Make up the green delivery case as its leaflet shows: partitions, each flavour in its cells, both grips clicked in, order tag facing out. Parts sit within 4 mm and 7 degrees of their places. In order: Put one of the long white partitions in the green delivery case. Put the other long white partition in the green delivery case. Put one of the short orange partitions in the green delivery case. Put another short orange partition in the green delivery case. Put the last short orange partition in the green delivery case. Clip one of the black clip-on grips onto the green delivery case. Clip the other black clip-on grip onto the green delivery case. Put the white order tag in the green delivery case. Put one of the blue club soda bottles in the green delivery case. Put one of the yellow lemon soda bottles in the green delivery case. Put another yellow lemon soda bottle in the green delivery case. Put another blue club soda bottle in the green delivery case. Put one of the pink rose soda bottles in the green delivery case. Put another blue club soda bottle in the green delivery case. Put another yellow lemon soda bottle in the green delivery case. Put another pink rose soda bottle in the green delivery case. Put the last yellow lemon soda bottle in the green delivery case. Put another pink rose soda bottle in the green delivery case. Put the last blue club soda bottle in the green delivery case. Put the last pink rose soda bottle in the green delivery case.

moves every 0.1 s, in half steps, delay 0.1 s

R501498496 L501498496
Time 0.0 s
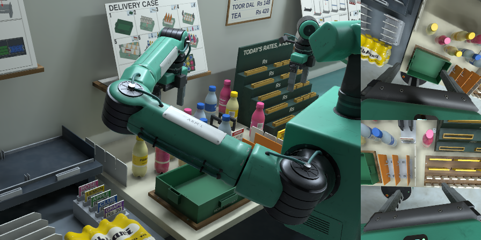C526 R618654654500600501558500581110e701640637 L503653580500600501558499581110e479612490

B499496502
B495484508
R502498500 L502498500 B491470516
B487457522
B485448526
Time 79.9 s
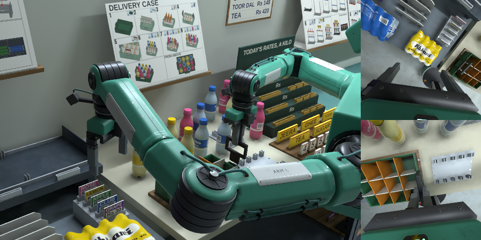C526 R561689601499600500574501567011e619639674 L468653498500600501547499588110e520623423

R500516500
R500516500
R502520500
R504522499
R502524502
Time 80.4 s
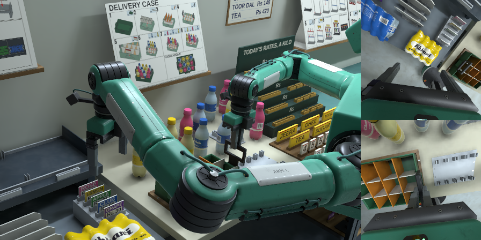C526 R561694601499600500574500567011e619642674 L468653498500600501547499588110e520623423

R502522502
R502520502
R502518500
R502516500
R502522500
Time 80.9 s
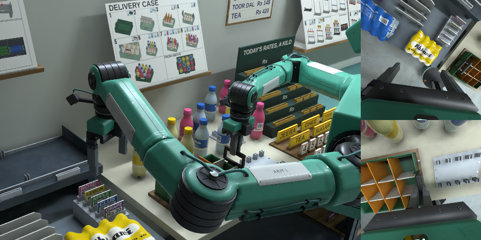C526 R561699601499600500574501567011e619644674 L468653497500600501547499588110e520622423

R502528502498500500500
R502534502
hold
hold
R504520501
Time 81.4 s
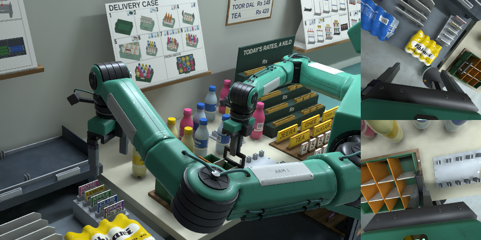C526 R561700602499600500574501567011e619645674 L468653497500600501547499588110e520623424

R504506501
R504496499
R504486499
R504484499
hold
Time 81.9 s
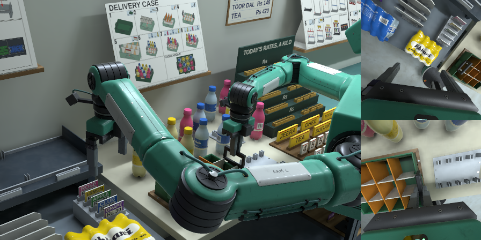C526 R561699602500600500574500567011e619644674 L468653498500600501547499588110e520623423

hold
hold
R502498500
R502502500498500502519
R502502502
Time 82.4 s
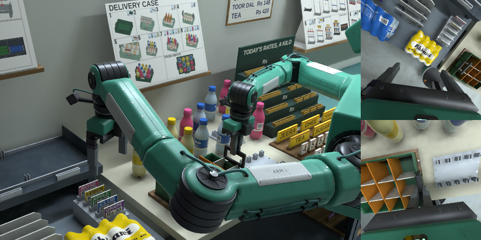C526 R561699602499600500574501567027e619645674 L468653498500600501547499588110e520622423

hold
R502502500
R502498500
R502478500500500498500e496482501
R502460502502498498500
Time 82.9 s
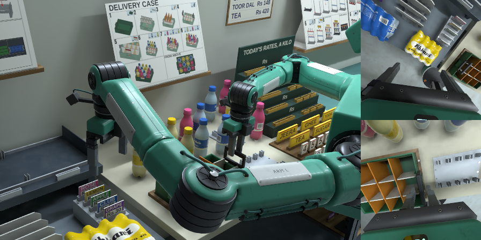C526 R561697602499600499574501567030e619643674 L468653498500600501547499588110e520623423

R504458514502492500500
R506466527500486500500
R509476543500478500500
R510482553500470500500
R510484555500464500500
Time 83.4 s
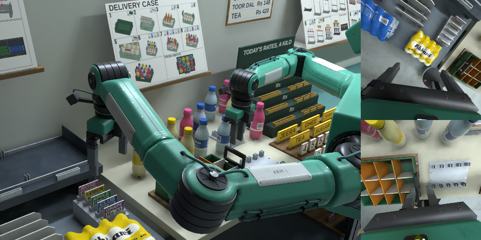C526 R562689610500600500562500578030e626639677 L468653498500600501547499588110e520623423

R510484553500462500500
R510486549500462500500
R510488549500464500500
R509488547500464500500
R509488547500462500500
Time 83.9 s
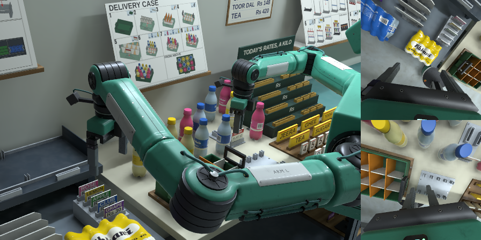C526 R564686623500600500532500595030e637638681 L468653498500600501547499588110e520623423

R509490547500462500500e536492511
R509490547500464500500
R510490549500464500500
R508492549500462500500
R508494549500462500500
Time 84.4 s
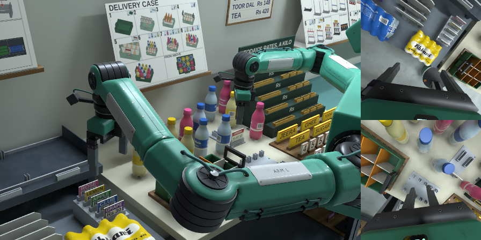C526 R566684636500600500497500600030e646636683 L468653498500600501547499588110e520622423

R508494551500464502500
R508494553500464502500
R508494553500462500500
R508496553502462500500
R508494555502464500500
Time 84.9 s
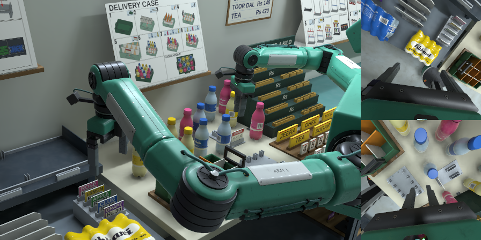C526 R568682652500600500460500592030e654637684 L468653498500600501547499588110e520622423

R509492559500464500500
R509492561500464500500e523494503
R511492561500466502500e523494503
R511494557500472502500e518498501
R506504542500480500500e510502500
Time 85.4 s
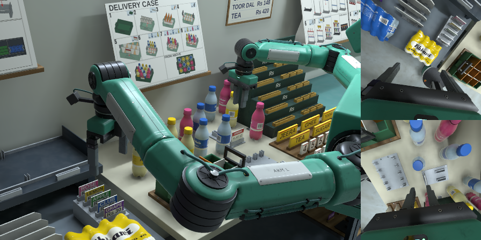C526 R571681668500600499435500576030e661636684 L468653498500600501547499588110e520623423

R504514526502488500500
R503512510
R502504502
R502498500500500500500
hold
R502502498
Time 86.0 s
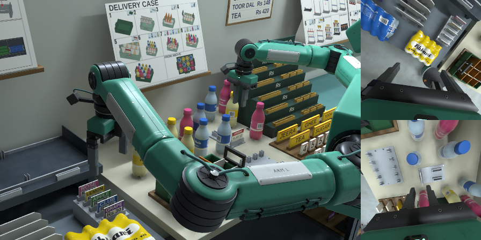C526 R571683671500600500432500574030e663636684 L468653498500600501547499588110e520622423

R502520498
R502542498500502502500
R502562500
R502572500
R502576500
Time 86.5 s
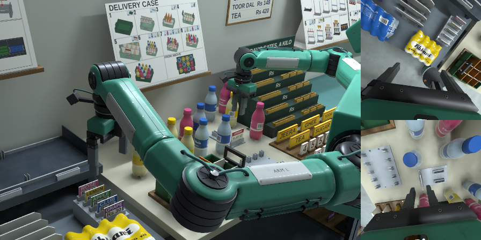C526 R571698670499600500433500574030e663641684 L468653498500600501547499588110e520622423

R502574498
R502566498e494518499
R500554500e492510499
R500544500
R502536500502500500470
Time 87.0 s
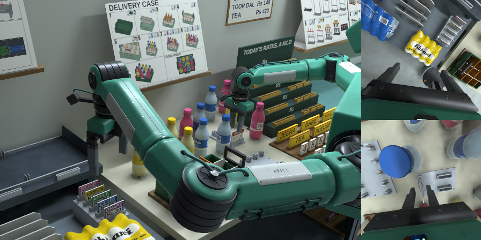C526 R571714670499600500433500574026e662645684 L468653498500600501547499588110e520622423

R504524499
hold
hold
hold
R502480500
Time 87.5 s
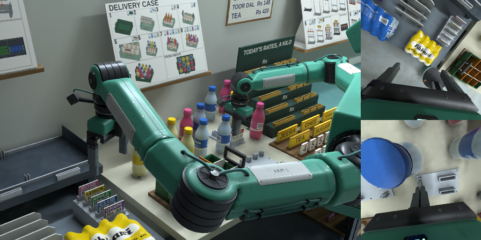C526 R571715670500600501433499574002e662646684 L468653498500600501547499588110e520622423

R502458498
R504436487
R508428471
R506424446
R505428424
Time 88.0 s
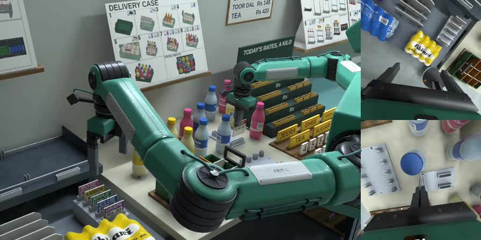C526 R571700664499600501433499574002e663642684 L468653498500600501547499588110e520622423

R496438410e462478500
R489450401
R482458398
R478464398
R476470396
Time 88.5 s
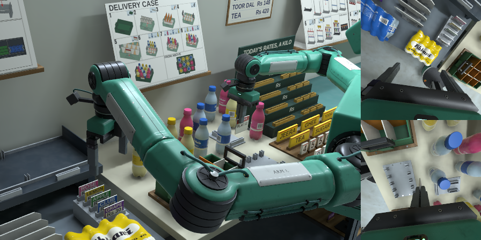C526 R567686636499600501433499574002e649638683 L468653498500600501547499588110e520623424

R476474394
R476476394
R475478392e404488470
R477484392e405488464
R477488392e407490460
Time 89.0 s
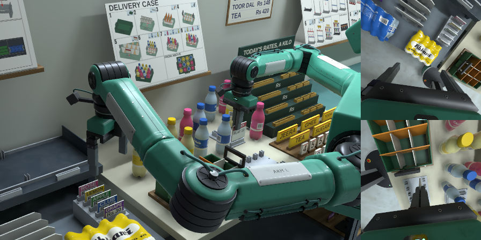C526 R560681607500600501433499574002e624635676 L468653498500600501547499588110e520622423

R477494392e406496452
R479498392e404498442
R481508392e410504439
R482516394e415508436
R484524397e421514433
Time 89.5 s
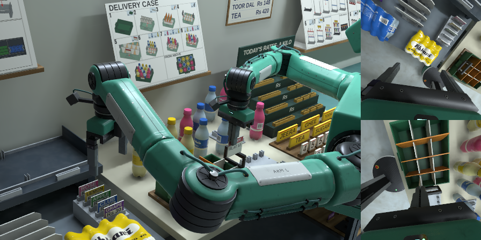C526 R554683581500600501433499574002e599635661 L468653497500600501547499588110e520623423

R487530399e426514426
R489538405
R490540419
R494540446
R500536472
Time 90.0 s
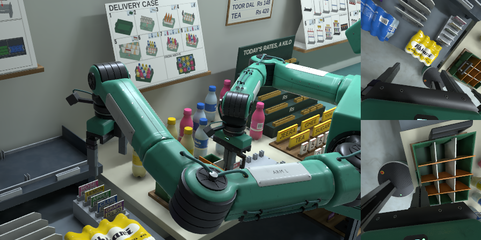C526 R550694557500600501433499574002e583640644 L468653497500600501547499588110e520623423

R502522490
hold
hold
hold
R504506501
R506514501
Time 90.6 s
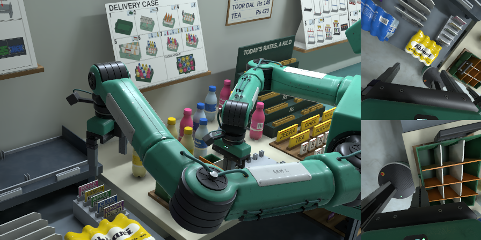C526 R550697556499600500433499574002e583642643 L468653497500600501547499588110e520623423

R506518501
R504516501
R502516502
R502516500
R502516500
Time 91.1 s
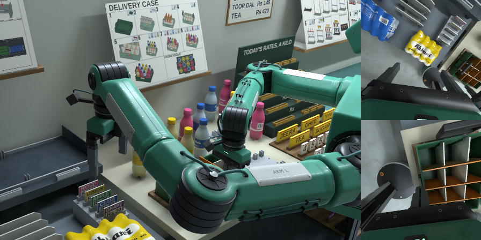C526 R550702556500600500433499574002e583645643 L468653498500600501547499588110e520623423

R502516500
R502518502
R502518502
R502518502
R502514500
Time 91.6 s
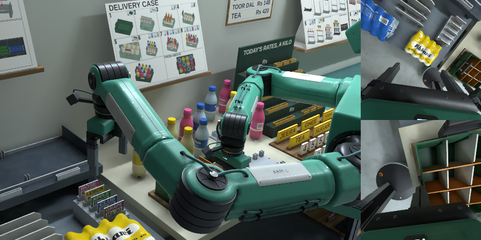C526 R550707557500600500433499574002e583648643 L468653498500600501547499588110e520623423

R502508500
hold
hold
R502504502500500500516
hold
hold
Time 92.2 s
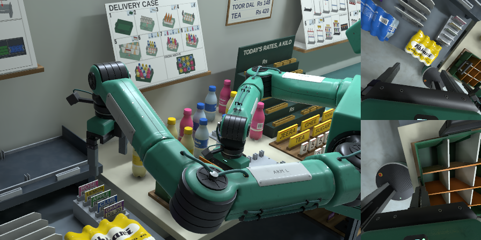C526 R550708557500600501433499574018e583649643 L468653498500600501547499588110e520623423

hold
R504494499
R502478500
R502460502500500500536
R500450512
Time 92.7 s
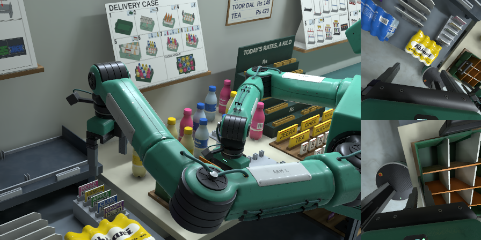C526 R550704557500600500433499574021e583647643 L468653498500600501547499588110e520623423

R498452527
R493456550
R491462574e540474552
R488464591e550472559
R487466597
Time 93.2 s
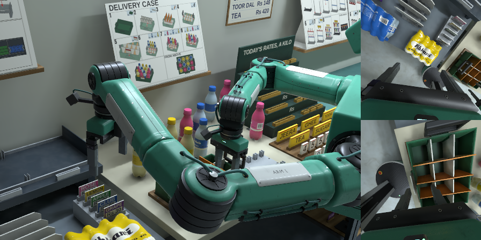C526 R548693569500600500433499574054e591639654 L468653498500600501547499588110e520623423

R487468597500500500500
R485468599
R485472599
R485476601
R485482601500500500500
